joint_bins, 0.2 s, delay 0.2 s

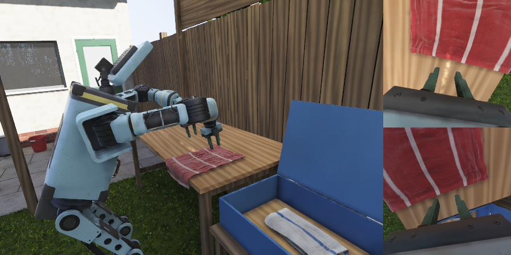R joints 126 26 -109 84 91 -70 -31, 606 -144 331, 21 0 -98, 98 -1 21, 38. L joints 127 21 -112 82 94 -68 -31, 605 111 331, 20 -1 -98, -98 1 -20, 38. Torso joints 420. Base. Camera -44 -1091 776, 45 85 -28, 87 -49 -6

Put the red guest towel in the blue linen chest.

128 136 127 150 135 124 139 88 128 133 127 149 135 124 140 88 128 128 128 128
